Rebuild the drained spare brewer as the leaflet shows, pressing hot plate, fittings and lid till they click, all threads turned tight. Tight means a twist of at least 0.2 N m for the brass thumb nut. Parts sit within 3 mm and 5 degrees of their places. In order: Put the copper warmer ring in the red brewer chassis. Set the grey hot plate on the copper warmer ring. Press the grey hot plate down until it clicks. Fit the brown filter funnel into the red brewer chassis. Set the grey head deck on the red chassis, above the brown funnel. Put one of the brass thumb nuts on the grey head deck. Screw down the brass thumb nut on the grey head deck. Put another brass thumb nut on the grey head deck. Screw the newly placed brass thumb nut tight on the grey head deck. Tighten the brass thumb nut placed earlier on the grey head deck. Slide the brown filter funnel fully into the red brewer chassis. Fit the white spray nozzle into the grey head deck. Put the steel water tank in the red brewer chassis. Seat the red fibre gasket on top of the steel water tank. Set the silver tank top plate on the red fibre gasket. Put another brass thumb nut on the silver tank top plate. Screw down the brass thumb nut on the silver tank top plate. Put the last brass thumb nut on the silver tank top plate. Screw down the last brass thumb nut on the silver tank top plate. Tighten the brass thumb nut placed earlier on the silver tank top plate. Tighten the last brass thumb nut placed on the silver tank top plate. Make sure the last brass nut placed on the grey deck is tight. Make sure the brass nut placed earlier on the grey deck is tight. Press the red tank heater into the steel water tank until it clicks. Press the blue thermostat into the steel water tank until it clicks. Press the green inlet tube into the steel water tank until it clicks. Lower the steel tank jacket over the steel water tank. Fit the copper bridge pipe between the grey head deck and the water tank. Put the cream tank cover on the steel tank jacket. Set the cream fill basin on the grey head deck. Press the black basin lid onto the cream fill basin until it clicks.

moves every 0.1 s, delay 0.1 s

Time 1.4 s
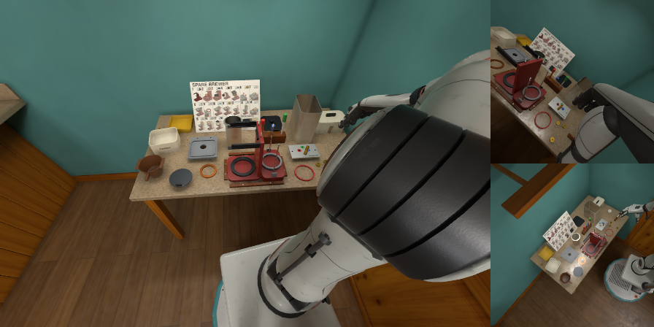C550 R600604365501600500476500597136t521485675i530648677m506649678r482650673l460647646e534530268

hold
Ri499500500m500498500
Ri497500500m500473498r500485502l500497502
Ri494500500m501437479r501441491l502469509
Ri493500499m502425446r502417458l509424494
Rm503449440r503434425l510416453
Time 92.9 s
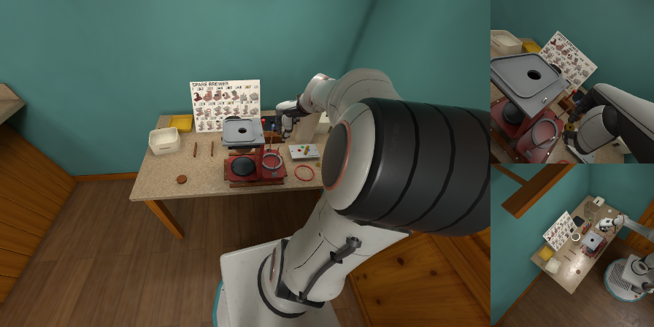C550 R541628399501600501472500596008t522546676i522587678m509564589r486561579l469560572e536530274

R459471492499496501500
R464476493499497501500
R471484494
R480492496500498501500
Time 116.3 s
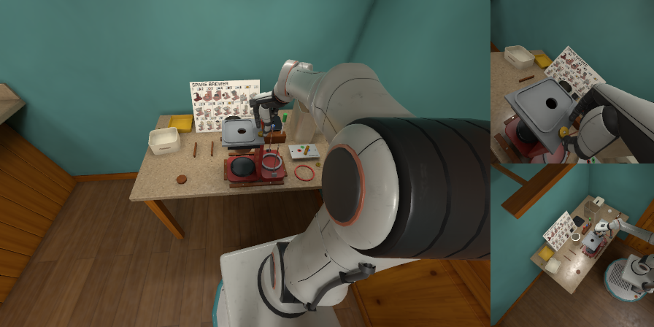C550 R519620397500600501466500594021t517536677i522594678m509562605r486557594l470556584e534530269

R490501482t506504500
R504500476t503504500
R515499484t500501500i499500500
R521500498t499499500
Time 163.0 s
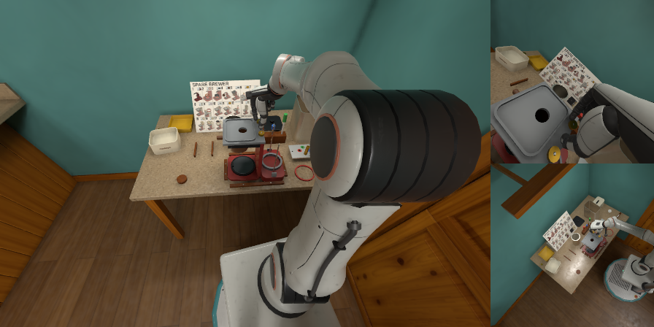C550 R519620411501600502466498594020t522539677i522598678m508562605r486557594l469555585e535531280

R514502516i500493499
R497501521i500493499
R484499513i500498500
R480499499i500501500
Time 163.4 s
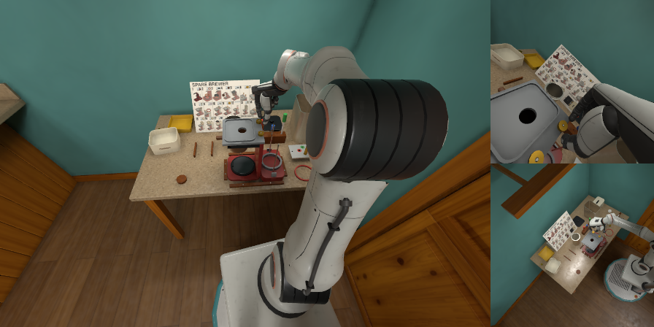C550 R521620418501600501467500594017t521539677i522593678m508561605r486557594l469555585e535532287

R479499492
R480500489t503502500
R491500482t503503499
R505499476t501501500m499500500
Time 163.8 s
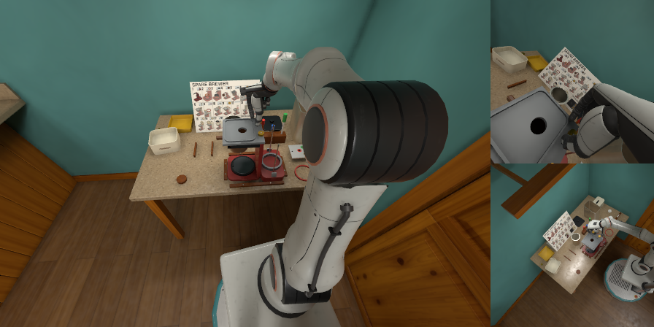C550 R513620414501600501467499594019t521538677i522595678m508562605r486557594l469555585e534532285

R515499484
R520500496i502492499
R523500506
R524500510m499500500
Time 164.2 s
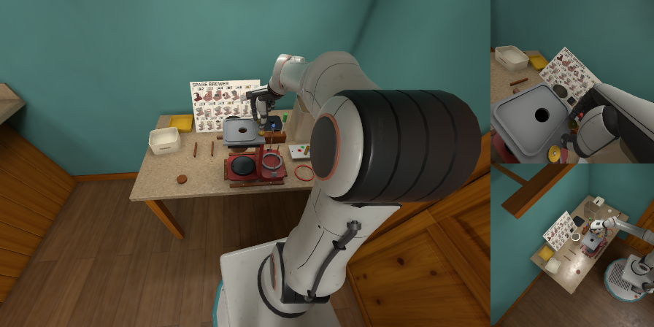C550 R519620411501600502467498594020t521539677i524598679m507561605r486557594l469555585e535531280

R514501516i500493499
R498501521i500492499
R484500513i500497500
R480500499i500501500m499501501
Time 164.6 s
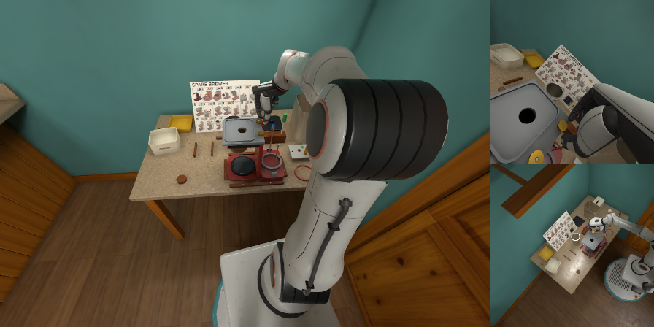C550 R521620418501600501467500594017t521539677i524592678m507561605r486557594l469555585e535532287

R479499491
R479499489i501501500
R491499483t503503499m499500500
R505499476t501501500
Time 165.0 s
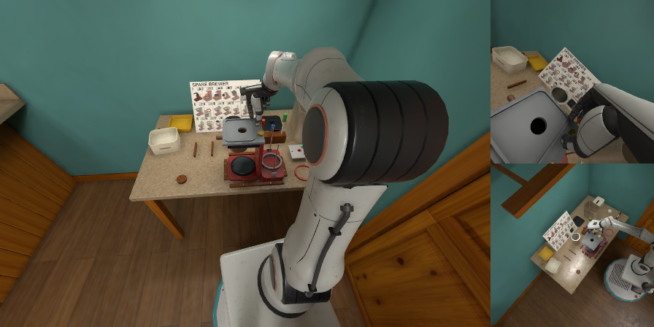C550 R513620415502600501467499594019t521538677i525595679m506562606r486557594l469555585e534532285

R515500483
R520500496t499500500i500492498m499500500
R523501505i500493498
R523500509i499495499
